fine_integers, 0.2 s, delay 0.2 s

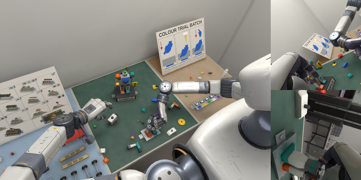R 362 14 82, -4 88 -47, -99 -10 -9, 6, tips 15 31 124, 16 59 126, 7 45 62, -10 43 56, -22 42 51. L 462 203 233, 17 -47 -87, -30 81 -50, 22, tips 15 -21 124, 15 -73 126, 6 -44 74, -10 -40 66, -21 -39 59. Base. Camera 40 340 960, 51 -34 -79, -50 -87 5
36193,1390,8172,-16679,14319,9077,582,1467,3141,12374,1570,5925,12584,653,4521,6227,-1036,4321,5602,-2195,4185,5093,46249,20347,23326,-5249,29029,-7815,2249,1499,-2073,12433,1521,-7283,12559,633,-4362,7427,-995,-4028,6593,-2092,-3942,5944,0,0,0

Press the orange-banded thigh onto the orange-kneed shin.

36310,1414,8694,-16671,14299,9067,0,1804,6302,10996,2269,2569,10858,649,4520,6214,-1051,4348,5594,-2151,4186,5081,46283,20379,23291,-5257,29030,-7819,2253,1509,-2081,12434,1514,-7253,12558,639,-4378,7461,-999,-4028,6576,-2131,-3941,5885,-9,6,-1
